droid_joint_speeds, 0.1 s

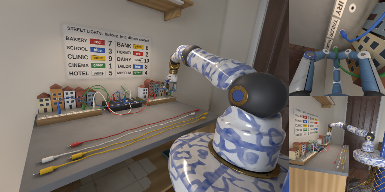R joints 22 67 -29 34 27 75 -27, 654 -339 62, 13 -8 -99, 97 -17 14, 4, tips 0 -10 133, 9 6 133, -9 5 133. Torso joints 492. Base. Camera -41 406 279, 79 -57 -25, -57 -82 4

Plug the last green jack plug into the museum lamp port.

[-0.02, 0.00, 0.01, 0.07, 0.00, -0.07, -0.01, 0.98, 0.000, -0.011, -0.003, 0.000, 0.000, 0.000, 0.000, 0.000, 0.000, -0.001, 0.000, 0.000, 0.00]
